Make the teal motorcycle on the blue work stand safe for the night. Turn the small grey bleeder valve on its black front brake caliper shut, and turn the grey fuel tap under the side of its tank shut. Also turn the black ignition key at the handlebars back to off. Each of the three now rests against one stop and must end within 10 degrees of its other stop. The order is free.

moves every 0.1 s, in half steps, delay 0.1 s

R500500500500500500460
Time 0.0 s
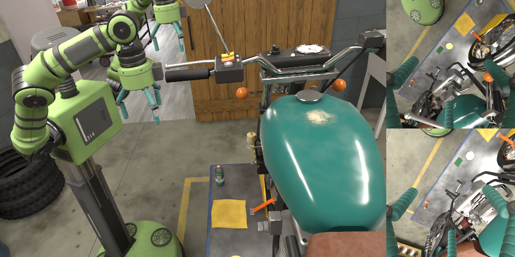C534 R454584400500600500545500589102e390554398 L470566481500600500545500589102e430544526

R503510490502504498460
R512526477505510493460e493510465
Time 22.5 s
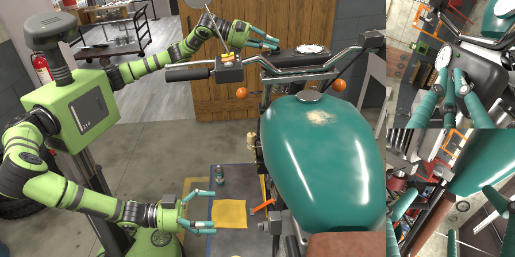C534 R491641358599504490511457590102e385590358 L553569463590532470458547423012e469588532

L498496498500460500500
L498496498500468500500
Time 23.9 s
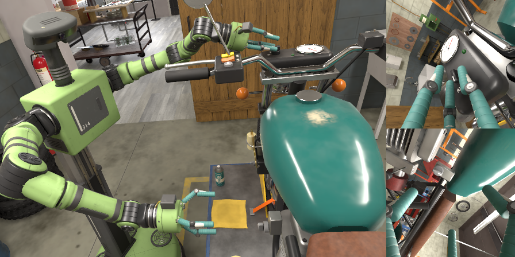C534 R491641358599503490510457590102e385590358 L552569462595532496480547414026e470584520

hold
L486492502
L467480501
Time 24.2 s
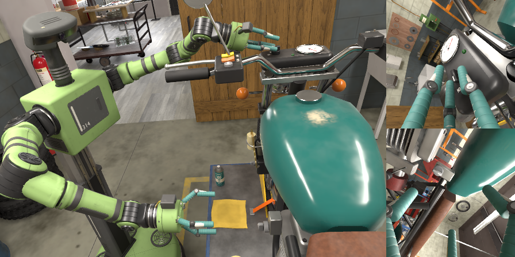C534 R491641358599503490510457590102e385590358 L552569463595532496480547414026e470584520

L443462501
L427450503500500500540
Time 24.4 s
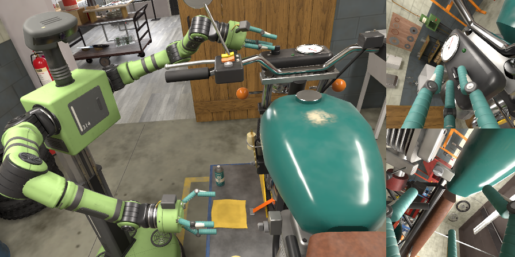C534 R491641358599503490510457590102e385590358 L549567463595532495480547414026e470584520

L418444506500500500540
L422448506500500500540
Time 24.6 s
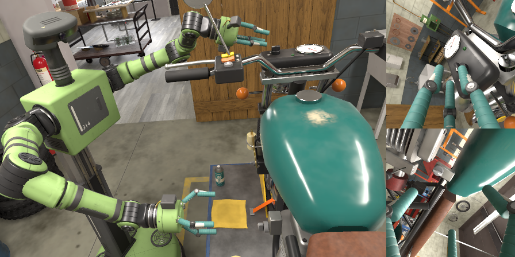C534 R491641358599503490510457590102e385590358 L542562463595532495480547414034e469582522

L439460505500500500540
L457474502500500500534e493474505
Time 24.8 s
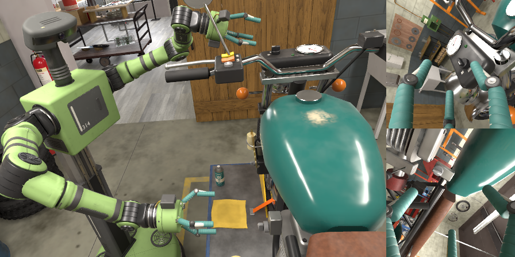C534 R491641358599503490510457590102e385590358 L535558464595531495480547414073e469580523

L478486501
hold
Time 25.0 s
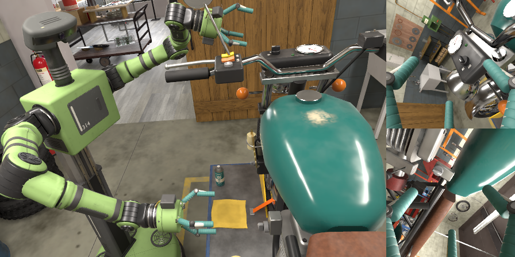C534 R491641358599503490510457590102e385590358 L531556464595531495480547414102e468578523

hold
hold
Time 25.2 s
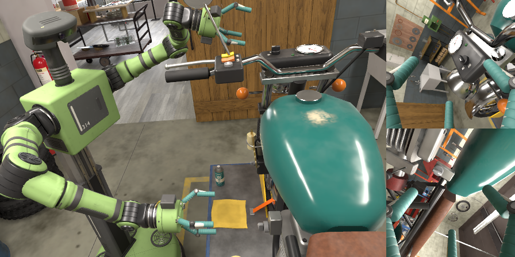C534 R491641358599503490510457590102e385590358 L531555464595531495480547414102e468576524

hold
hold
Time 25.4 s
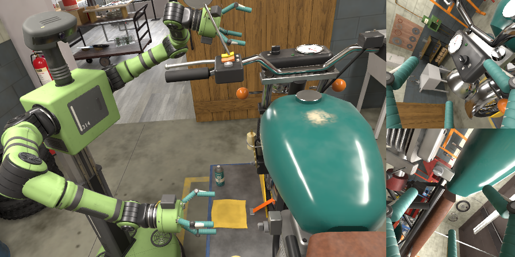C534 R491641358599503490510457590102e385590358 L531555464595531495480547414102e468576524

hold
hold
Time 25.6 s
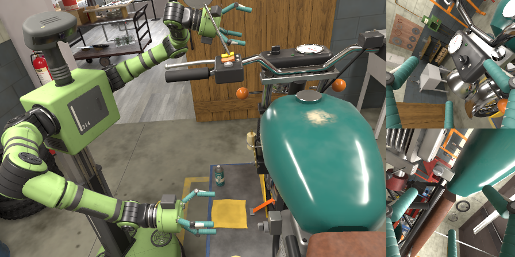C534 R491641358599503490510457590102e385590358 L531555464595531495480547414102e468576524

hold
hold
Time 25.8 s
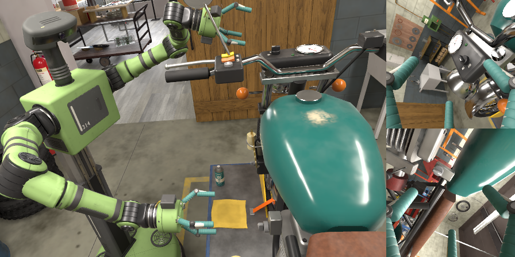C534 R491641358599503490510457590102e385590358 L531555464595531495480547414102e468576524

done
